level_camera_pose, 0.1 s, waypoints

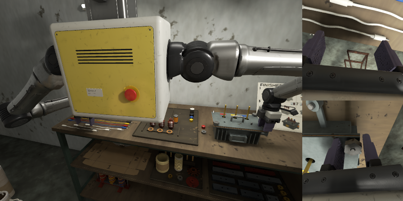R 574 449 672, 0 100 0, -7 0 -100, 37. L -463 513 886, 0 100 0, 98 0 -22, 94. Base. Camera 573, -1 38 92, 100 4 0
R643612418500600500493500400037 L384628472500600500598500478094 B500500500

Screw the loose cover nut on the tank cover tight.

R643612418500600500555500417000
